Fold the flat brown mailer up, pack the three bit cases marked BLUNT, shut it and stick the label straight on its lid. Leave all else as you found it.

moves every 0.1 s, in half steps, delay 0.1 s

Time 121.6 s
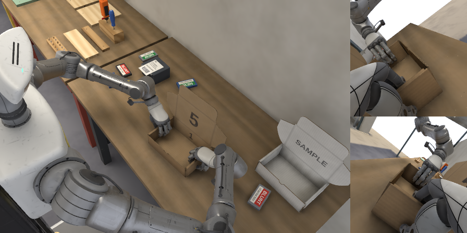C550 R529786419481596519432473568016t517540632i525572635m506572635r489573631e530715317 L488785462505600494436507577005t518456632i524435636m506436634r488437631e387717499

R496496502491500491500t501520492i498484495m500492497 Lt499490496
R496496504479500481500t501521492i499484495r500497500 Lt499490496m500504498
R494496504476500474500t501522491i499483495m500492498 Lt499490496r500502499
R494498504474500472500t501524490i499482495m500492498 Lt499490496
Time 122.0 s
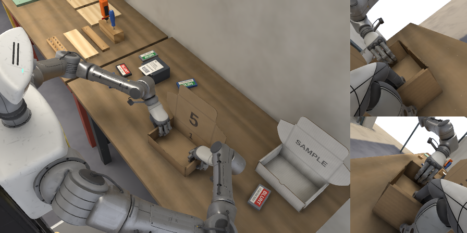C550 R529786419487598512430483569014t517540632i524571635m506571634r489571630e531712319 L488785462504600494436507577005t518457632i524436635m506436634r488437631e387717499

R494500504474500472500t502526488i498482494m500492498r500497500e518468537 Lt499490497
R494500502476500474500t502528487i498482494m500492498 Lt499490497
R498502500483500483500t503531485 Lt499490497
R500502498493500491500t503532485r500498500 Lt499490496i499510496
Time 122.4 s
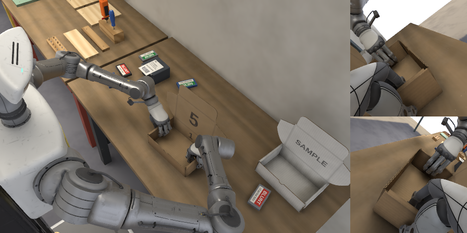C550 R528785420506600494429509570014t517539633i525568634m507568634r489568631e535706325 L488785462505600494436507577005t518457632i524435635m506436634r488437631e387717499

Rt503531485r500497499 Lt499490496
R498500498500500500500t503531484i497485495m500495499r500497499 Lt499490496
R498498498509500509500t502527486i497485495m500494499r500497499 Lt499489496i499509497r501500500
R500496496519500519500t502527486 Lt499489496
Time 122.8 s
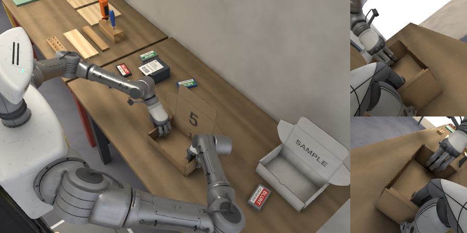C550 R529786419509599491430513570005t518544632i525564634m507565633r489565630e535705326 L488785462504600494436507577005t517457633i524436635m506437634r488437631e387717499

R500498496515500515500t502527486 Lt499488496
R500498498508500507500t502528486i499483494m499493498 Lt499488496
R500498498511500511500t502528486m499493497 Lt499488496m500502499r500501500
R500498496519500519500t501528486 Lt499488496
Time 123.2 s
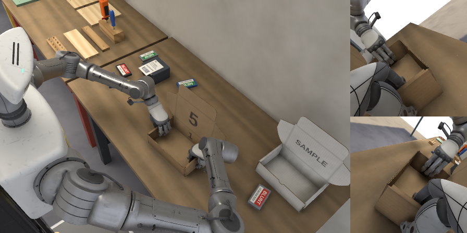C550 R529785419500600500429499571004t518545632i524564634m507565634r489565630e534707322 L487785462504600494436507577005t517458633i525437635m506437634r489437631e387717499

R500500496515500515500t501528486m500493497r500498500 Lt499488496
R500500498508500507500t501528486 Lt499488496r500502500
R500498500509500511500t501528486r500497499 Lt499488496
R500498498519500519500t501527486r500496499 Lt499488496
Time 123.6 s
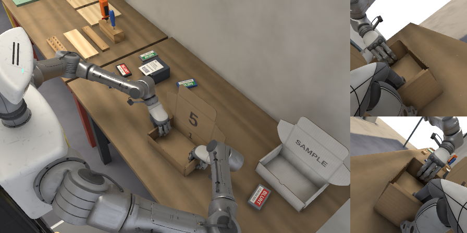C550 R529786419490599510430486570003t518545632i526565635m507565635r489565631e532711319 L487785462504600494436507577005t517458633i525436635m506437634r489437631e387717499

R500500498517500517500t501527487 Lt499488496r500502499
Rt501527487i497482493 Lt500488496
R498498500506500506500t500527487m499492496r500495498 Lt500488495
R498498498509500511500t500526487r500494498 Lt500488495
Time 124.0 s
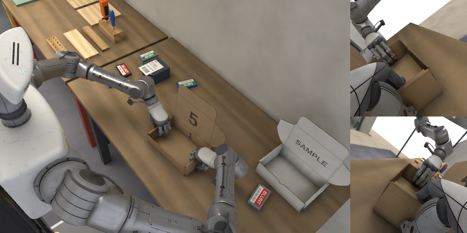C550 R529786419480596520432472568003t518546631i526565635m507565635r489566631e530715318 L487785462504600494436507577005t517458633i525437635m506437634r489438631e387717499

R498498498t500527486 Lt500488495
R496496500504500504500t500526486 Lt500488496
R498496500t500527486 Lt500488496
Rt500527487 Lt500488496
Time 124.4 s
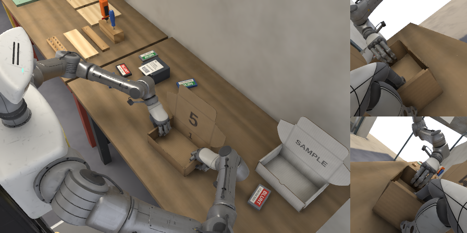C550 R529786419476594523433467567004t518545632i526564635m506565635r489565631e529716317 L487785462504600494436507577005t517458633i525437635m506437634r489438631e387717499

Rt500527487 Lt500488496
Rt500527487 Lt500488496
Rt499524488i496483493 Lt500490497i499507498m500502500r500501500
R496496500498500498500t498520491i497486494m500494497r500495498e506490506 Lt500496499i500503499m500501500
R494494502493500491500t498517493i497488496m500495498 Lt500501500i500499500m500499500r500499500
R494496504489500489500t497514494i498489496m500496498r500496498
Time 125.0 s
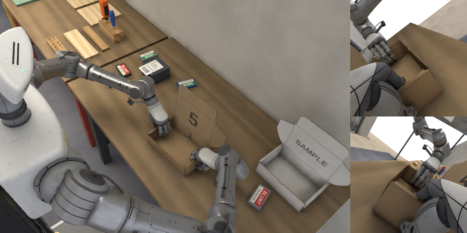C550 R529786419479595521432470567004t518545632i525565635m506565635r489565631e530715318 L488785462504600494436507577006t517459633i525436635m506437634r489438631e387717499

R494496504489500487500t497513495i498490496 Li500499500
R494496504489502487500t496512496i499491497m500497499r500497499 Lt500500499i500499500m500498500r500498500
R494496504489502487500t496511496i499492497r500498499 L498496498t500501499i500497500m500497500r500497500
R494498504487500487500t496512495m500498499 L496474496500494498500t500503500i500496500m500496500r500496500
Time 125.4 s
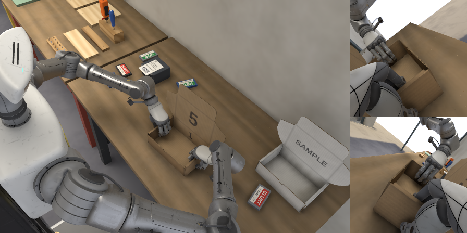C550 R529785419488599512430483570005t518544632i524564635m506565635r489565631e532711319 L488785462504600494436507577010t517461633i525435635m506435634r489436631e387717499

R494496502487500487500t496512495i499493498 L494448496500486494500t500502500m500498500
R494496502493500491500t496512496 L492436495501482492500r500498500
Rt496512496r500499500 L493436491499480492500t499504501i500501500m500499501r500501500
R498498498t495512496 L500436466499476492500i500504500m500502501r500504500
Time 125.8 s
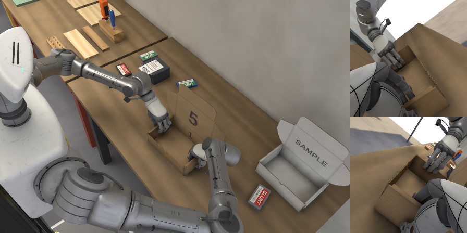C550 R528785420495600505429493570005t518544632i524565635m506565635r489564630e534708321 L487775461509599495429510570017t516465633i525431635m506432634r489433631e382716501

R500498498t495512495 L512438441499470490500
Rt495512495m500497499r500498499 L523450421499466488500i500504500m500504500r500505500
Rt495512495 L532462416501464486500i500504500m500504500r500505500
Rt495511495 L540476412501464486500i500504500m500504500r500505500
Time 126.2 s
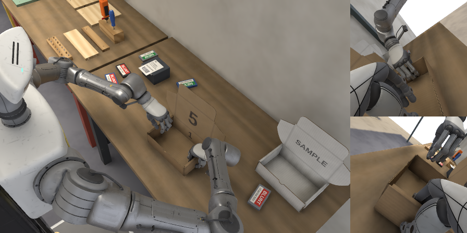C550 R528785420495600505429493570005t518544632i524565635m507565635r489565630e534708321 L490763449517598497416516552016t516468634i525436635m506435635r489438631e379723496

Rt495511495 L546486411499464486500i500505500m500504500r500505500
Rt494511495 L548490407499466486500i500505500m500504500r500504500
Rt494512496 L548492407501466486500i500505500m500504500
Rt494512496 L550496411501464486500i500505500m500504500
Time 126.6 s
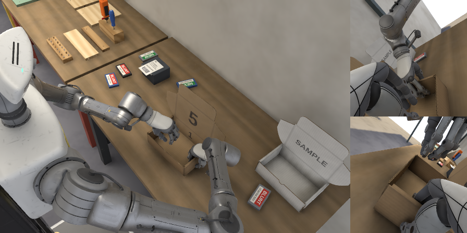C550 R529785420495600505429493570005t518543632i524565635m507565635r489565630e534708321 L501760430527596502408525528011t516468634i525442635m506440635r489444631e387743475

Rt494512496r500499500 L556502417501464486500i500503500m500504500e554550375
Rt494512495 L563516430501464488500t500496499i500502499m501500500e557528400
Rt494512495 L566526440501468488500t501490498i499504498m500501499e552518405
Rt494512495r500498499 L545520461503480490500t500497500i500499500m500502500e533510432
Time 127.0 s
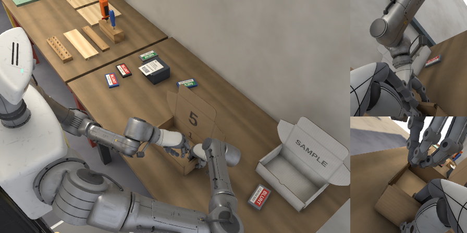C550 R529785419495600505429493570005t518544633i524565635m507565635r489565631e534708321 L514761415534594510406534503005t516466634i525446635m507443635r489444631e398754449

Rt493511495 L515508483t500497501i500499501
Rt493511495 Lt500499502
Rt493512495 L496500502500500500500t501496500
Rt493512496 L498500500t501494500
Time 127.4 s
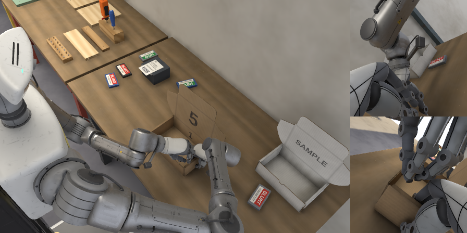C550 R528785420495600505429493570005t518543632i524565635m507565635r489564630e534708321 L518763411536592513407537498000t517462635i525445636m506445635r489444631e402755441

Rt493512496 Lt501494500
Rt493512496i500493498 Lt501492500i501493502m500495502
Rt493512495m500498499 Lt504477494i506454502m501471507r499485505
Rt493512495 Lt509454480i506421487m501428502r497453505
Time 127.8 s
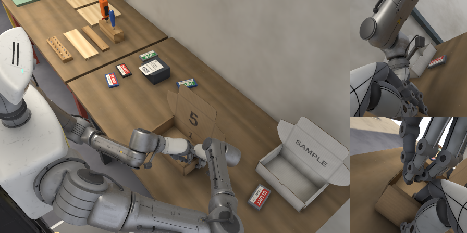C550 R529785419495600505429493570005t518544633i525565636m507565635r489564630e534708321 L518763411536592513407536497000t518454635i525441637m507442636r489444631e402756440

Rt493512495 Lt511448470i504417471m499407482r494423491
Rt501512496i498490497m500496499r500500501 Lt508463476i501443467m500418470r493414477
Rt501512496 Lt504483486i498475479r494425475
Rt501512496r500499500 Lt501496496i498491490m498459478
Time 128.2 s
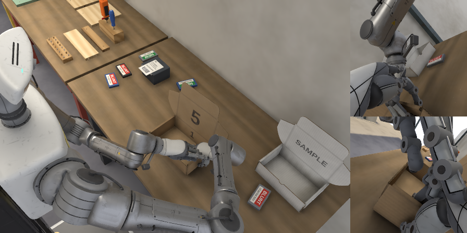C550 R531783420489599504430489571005t518544633i525564636m507565635r489565631e534707323 L515764410535593513407536497020t529402608i531351612m509380639r488407636e400756440

Rt501513495m499495498r500498499 Lt499503503i495508507m498473486r494452481
Rt501513495 Lt498511501i490538526m497507499r496476493
Rt501513495i499490496 Lt496527494i490574531m497557487r497518493
Rt501513495 Lt494547481i494584518m498574453r499552465
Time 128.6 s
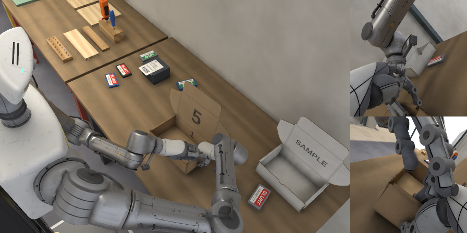C550 R530783420484599503430487570005t518544633i524564636m506564635r489565631e534708325 L516764410536592513407536497012t528404607i522369625m507383638r489405634e400756439

Rt501513495 Lt495541483i498565502m499559444r500546442
Rt501513495 Li500532497m501522458r502530451
Rt501513496 L498498500i500509498r501507474
Rt501513496 Lt500502499i500502499m501500496r500501493
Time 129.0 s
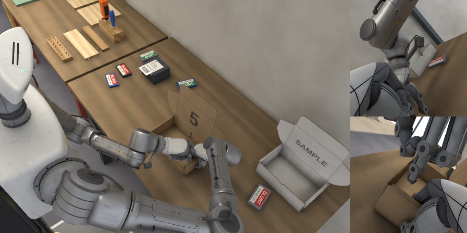C550 R528785419494600504429492570005t517543633i525564635m506564635r489564630e534708321 L518763411536592513407537497000t523449589i518443636m506453582r489457577e402756440

Rt501513496 L498500502t500504498i500502500m501500498r500500494
Rt501513495 L495514508500502500500i500505499
Rt501513495 L493528512500504498500i501505499
Rt501513495 L493530510i500503499
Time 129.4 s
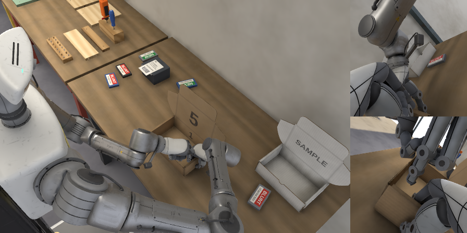C550 R529785419495600505429493570005t517544633i525564635m506564635r489564631e534708321 L518765412536592513407537498000t522452587i518446635m507453580r489457572e401756441

Rt501513495 L496526504
Rt501513495 L496520500
Rt501513495i499490497 L496518502
Rt501513495 L496520504
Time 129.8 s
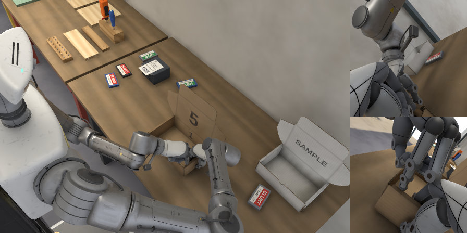C550 R529785420495600505429493570005t517544633i525564635m506564635r489564631e534708321 L517770413537592512407538499000t522453587i519450634m507453580r489457571e398756441

Rt501513495 L496530506i500498501
Rt501513495 L494538506i500497501
Rt501513494 L495546508500500504500
Rt501514494 L497550510i500501500
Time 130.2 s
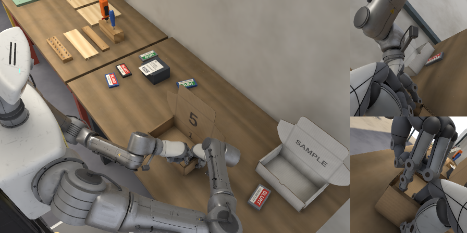C550 R528785419495600505429493570005t517543633i525564636m506564635r489564631e534708321 L516771413539591512408540500000t522453587i518446635m507453580r489457571e396757441

Rt501514494 L499554512i500502499
Rt501514495m500497499
Rt501514495 L501552510
Rt502514495
